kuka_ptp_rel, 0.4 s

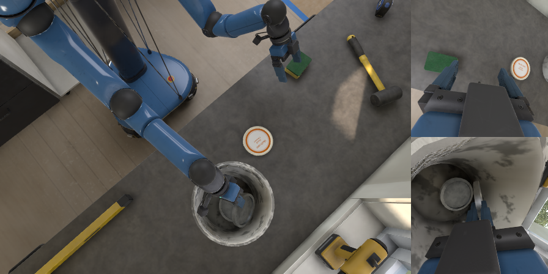R joints -7 69 37 5 -67 -109, 880 -107 1045, 61 15 -78, 69 38 62, 11. L joints 16 37 108 10 -107 6, 660 344 1055, 61 1 -79, 21 -96 15, 94. Torso joints 599. Camera 805 -176 2014, -16 13 -98, 66 75 -1

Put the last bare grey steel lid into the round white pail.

R: PTP_REL {A1 0.12, A2 1.15, A3 -6.23, A4 -0.15, A5 3.64, A6 -1.02}
R: GRIP(39.7)
L: PTP_REL {A1 -0.03, A2 0.01, A3 -0.07, A4 -0.03, A5 0.04, A6 0.00}
